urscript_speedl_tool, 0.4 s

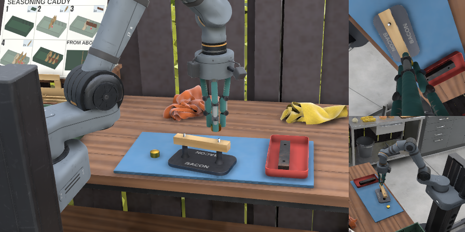R 84 540 1268, 0 100 0, 11 0 99, 26. Camera 674, -2 37 93, 100 5 0

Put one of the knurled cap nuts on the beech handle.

speedl(in_tool([-0.010, -0.009, 0.016, 0.00, 0.00, -0.18]), a=5)
rq_move(211)
